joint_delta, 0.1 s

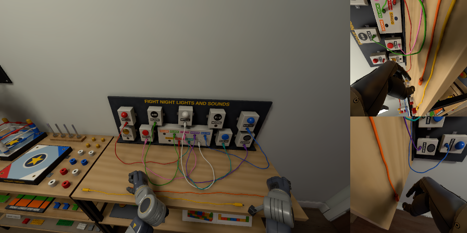R joints 23 -2 -2 109 -29 -48 -32, 441 -454 43, 6 -80 -59, 100 2 7, 7, tips 15 30 124, 15 63 125, 6 43 74, -10 40 66, -21 39 59. L joints -7 -5 -21 111 -61 -78 4, 423 239 44, 11 80 -59, -99 8 -8, 7, tips 15 -30 125, 15 -63 125, 6 -43 74, -10 -40 66, -21 -39 59. Torso joints 544. Base. Camera 121 7 627, 84 7 -54, 8 -100 0

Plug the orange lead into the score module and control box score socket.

R500499501497499504502499t500499500i500500500m500500500r500500499l500500499 L500500500494498501506501t500500500i500500500m500500500r500499499l500500499 B500500500
